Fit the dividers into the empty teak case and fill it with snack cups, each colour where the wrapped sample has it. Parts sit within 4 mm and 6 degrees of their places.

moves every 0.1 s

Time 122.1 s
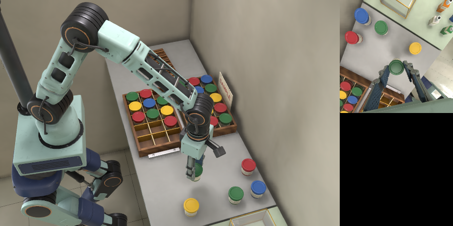C549 R522753408501600500452501412048e452634429

R462500538
R462501538
R462500537
R463500536
R462500538
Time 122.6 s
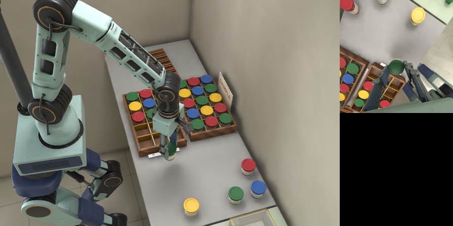C549 R499754431501600500452500412048e435626438

R462500538
R463500536
R466500533
R471500529
R481501519
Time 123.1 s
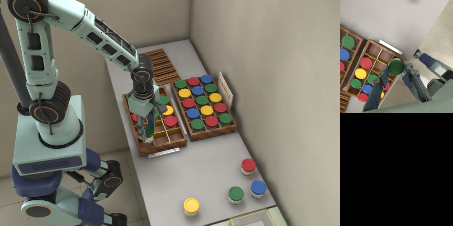C549 R481754449501600500452500412048e418622443

R492501508
hold
hold
hold
R501511499
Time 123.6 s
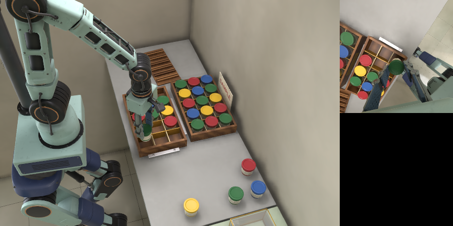C549 R480754450501600500452501412048e417622443

R502522499
R501527499
R500525500501500500500
R500520500
R500514500500500500500
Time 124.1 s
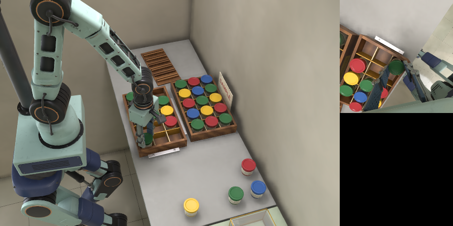C549 R481767450500600501452501412048e431625443

R499507500
hold
R500501500
hold
R500501500500500500513
hold
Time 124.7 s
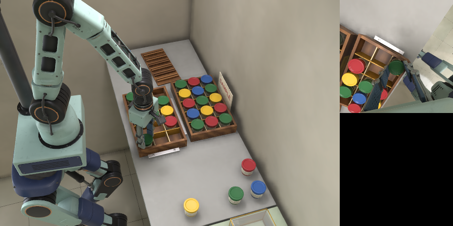C549 R481768450500600501452501412050e432625443

hold
hold
R500497500
R502485498
R505474493
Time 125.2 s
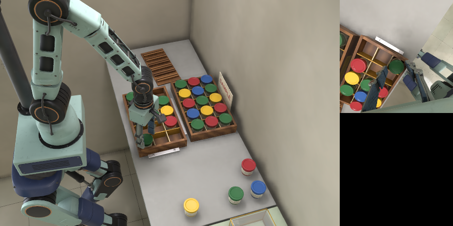C549 R481764449500600501452501412061e430624443

R511477482
R519486470
R524495461
R526499457
R528500455
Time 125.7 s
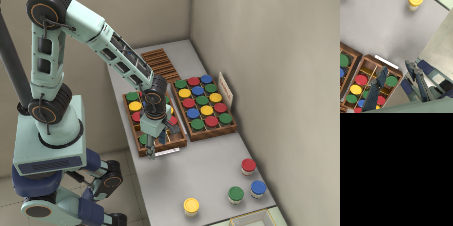C549 R491759432500600502452501412061e431625439

R528500454
R528500454499500499500e523508481
R528501455
R528501455
R528501456
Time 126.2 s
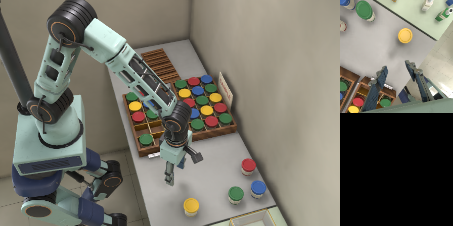C549 R508759404500600501452501412061e445630429

R528501454
R526502457
R521506465
R515510476499500499500
R508508487
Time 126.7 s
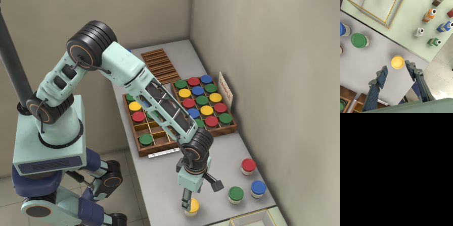C549 R519761386500600501452501412061e456639418

hold
hold
hold
R499508499
R498516498
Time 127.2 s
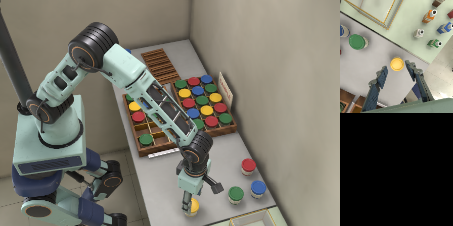C549 R519764385500600500452500412061e457640418

R498519498
R499515499
R500508500
R500503501
hold
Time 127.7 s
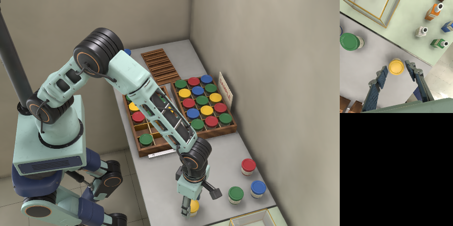C549 R518770385500600500452501412061e460642416

hold
R500499500500500500484
hold
hold
hold
R500498500
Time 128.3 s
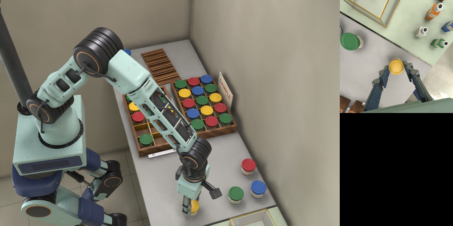C549 R518770385500600500452501412047e460642416

R500484500
R500469500500500500496
R498463505
R495468513
R491480527
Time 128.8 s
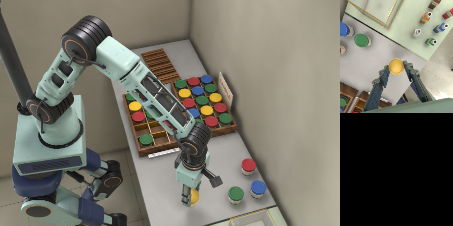C549 R517755387501600500452501412047e452636421

R487492539
R484498545
R483500546
R483500546
R483500547500499501500
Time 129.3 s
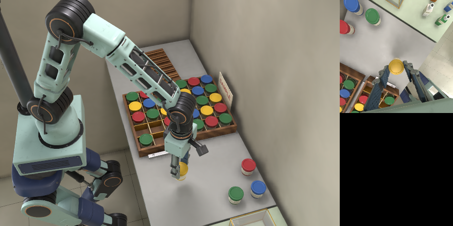C549 R509753411501600500452500412047e443629432

R484500547
R483501548
R483500547
R483500546
R483500547
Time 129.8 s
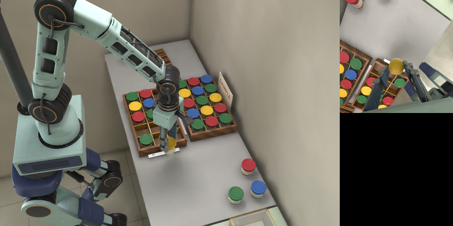C549 R500754438501600499453500412047e434625440

R483500548
R483501547
R484500545
R486500539
R489500530
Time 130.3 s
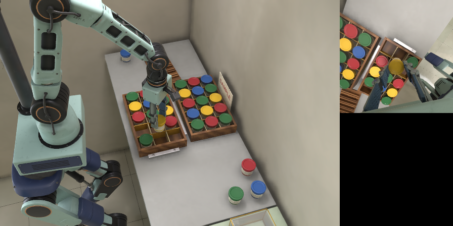C549 R492754463501600499453500412047e429624445

R494500516
R498500505
hold
hold
R500511500
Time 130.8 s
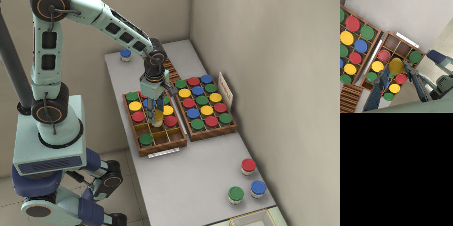C549 R490754467500600500453500412047e429624446

R499523501
R499527501
R500524500
R500519500
R500514500
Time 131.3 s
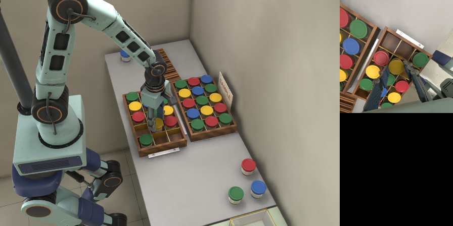C549 R490766467500600500453500412047e439627448

R500507500
hold
hold
R500502500500500500514
hold
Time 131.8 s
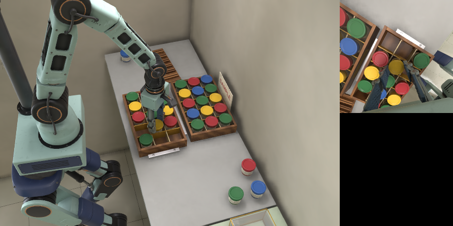C549 R490768467500600500453500412049e441628448

hold
hold
R501492499
R503478497
R510474490
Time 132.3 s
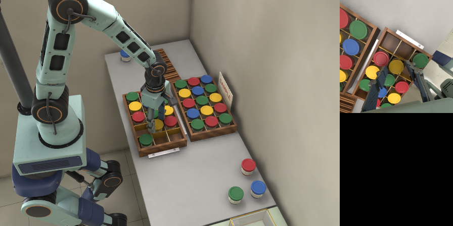C549 R490764467501600500453500412061e437626447

R520482480
R529491471
R534497465e518506487
R535500463500501500500
R536501461
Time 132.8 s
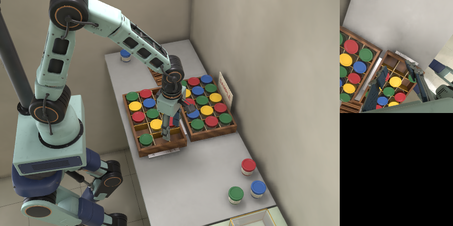C549 R506759450500600501452500412061e442628442

R536500462
R536500462
R536500462
R537501462
R536501463
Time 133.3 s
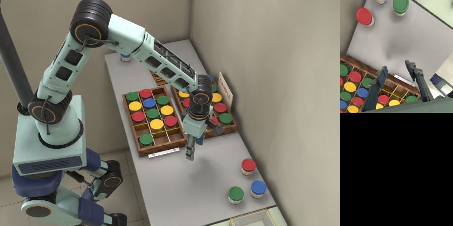C549 R525759429500600501452500412061e456635434

R536500462
R536500462
R536500462
R536501461
R536502462
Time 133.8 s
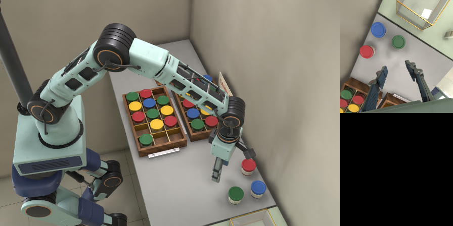C549 R545759408499600500452500412061e470647424

R532505467
R525510475
R515509484
R506505493
hold
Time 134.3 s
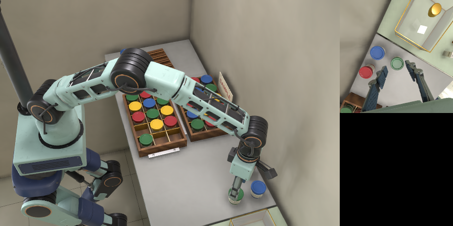C549 R556762396499600500452500412061e478659418

R500499501500501499500
hold
hold
R500509499
R499517498
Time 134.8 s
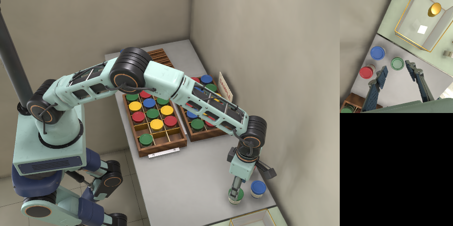C549 R556763396500600500451500413061e478659418

R499519498
R499515499
R500509499
hold
hold
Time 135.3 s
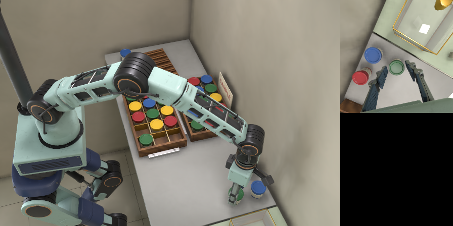C549 R556770395500600500451500413061e480662417

hold
R500500501500500500484
hold
R500499500
hold
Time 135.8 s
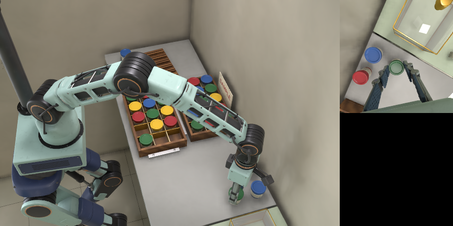C549 R556770395500600500451500413048e480662417

R500491500500500500495
R500475500
R498464503
R494464508e485481504
R486474518
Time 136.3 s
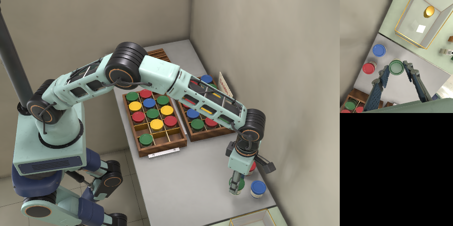C549 R554755398501600500451500413048e475655419

R476487529
R470496538
R468499541
R468500540
R468501541
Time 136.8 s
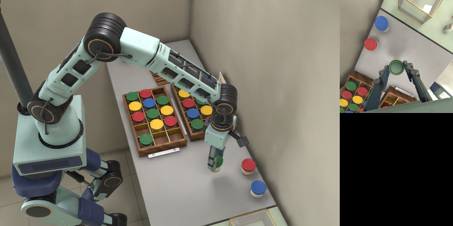C549 R539753416501600500451500413048e463641429

R468500541
R467500541
R467500540
R467500541500499501500
R468500541
